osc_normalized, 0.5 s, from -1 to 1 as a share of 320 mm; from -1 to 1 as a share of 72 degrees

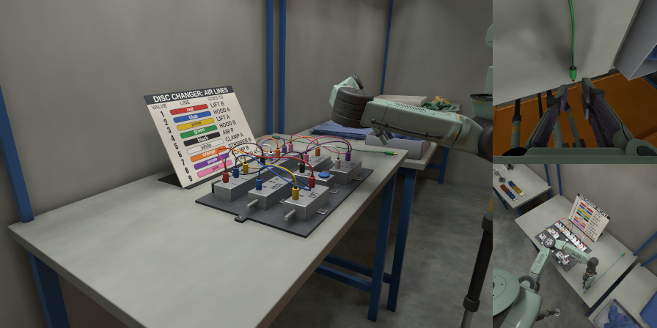R 405 -367 70, -59 -6 -81, -39 -85 35, 24. Base. Camera 675 902 362, 20 -93 -31, -98 -21 -2

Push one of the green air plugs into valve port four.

[-0.025, -0.032, -0.135, 0.080, 0.166, -0.069, 0.60, 0.000, 0.000, 0.000]
